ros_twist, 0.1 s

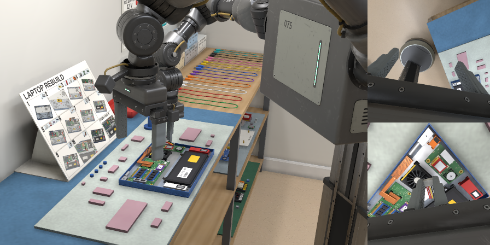R 273 -538 70, 0 0 -100, -93 -38 0, 17. L 531 123 371, 0 0 -100, 34 -94 -1, 110. Base. Camera 742 981 766, -31 -88 -37, -95 31 4

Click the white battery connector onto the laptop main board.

right_twist: {linear: {x: 0.063, y: 0.198, z: -0.021}, angular: {x: 0.01, y: 0.01, z: 1.29}}
right_gripper: {position: 0.000}
left_twist: {linear: {x: 0.000, y: 0.000, z: 0.000}, angular: {x: 0.00, y: 0.00, z: 0.00}}
left_gripper: {position: 0.110}
cmd_vel: {linear: {x: 0.000, y: 0.000}, angular: {z: 0.00}}
